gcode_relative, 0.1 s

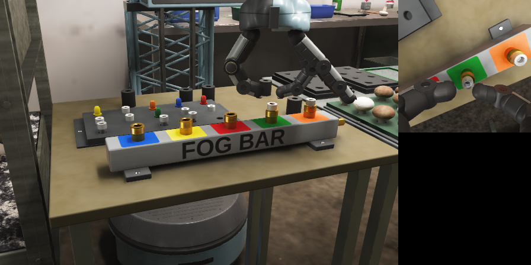R 811 -7 98, 3 1 -100, 45 89 2, 19, tips 0 -23 158, 30 120 161, 0 20 160, -30 124 157. Camera 1384 -299 293, -89 25 -39, 27 96 0

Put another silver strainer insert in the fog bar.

G91 G1 X-16.1 Y-15.3 Z1.9 A-0.1 B0.5 C0.8 S19.5
